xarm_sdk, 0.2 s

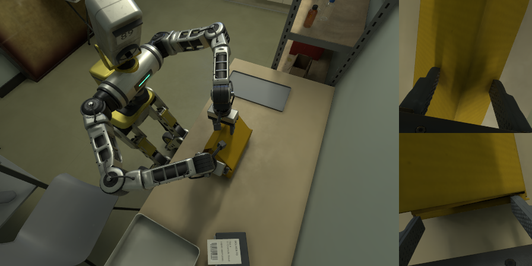R 515 -130 105, -2 41 -91, 100 3 0, 108. L 492 7 168, 11 0 -99, -99 -2 -11, 63. Base. Camera 654 -424 908, -28 42 -86, 87 49 -5
right.set_servo_cartesian([514.7, -130.4, 105.1, -179.7, -24.2, 91.6])
right.set_gripper_position(836)
left.set_servo_cartesian([491.7, 6.8, 167.8, -173.4, 0.0, -89.0])
left.set_gripper_position(484)
base.move(0.0, 0.0, 0.0)

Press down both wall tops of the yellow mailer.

right.set_servo_cartesian([515.2, -131.1, 104.7, -179.9, -24.2, 91.4])
left.set_servo_cartesian([492.7, 7.5, 166.5, -173.3, 0.0, -88.8])
left.set_gripper_position(479)
